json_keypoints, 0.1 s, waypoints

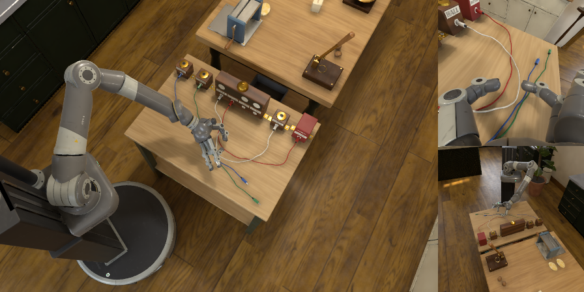R 661 -101 71, 41 -72 -56, -78 -60 19, 39, tips 0 -32 158, 30 125 156, 0 30 160, -30 125 157. Camera 310 -525 1466, 22 29 -93, 80 -59 0
{"arm": {"points": [612.1, -14.4, 139.1, 683.8, -83.0, 65.6, 638.0, -118.0, 77.1], "thumb": [0.0, -32.4, 158.3], "index": [30.3, 125.4, 156.3], "middle": [0.0, 29.7, 160.2], "ring": [-30.3, 124.5, 157.0]}}

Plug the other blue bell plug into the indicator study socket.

{"arm": {"points": [620.4, -69.8, 133.1, 675.2, -152.1, 59.1, 622.4, -175.7, 69.5], "thumb": [0.0, -32.3, 158.3], "index": [30.3, 125.3, 156.5], "middle": [0.0, 29.4, 160.1], "ring": [-30.3, 124.5, 157.1]}}
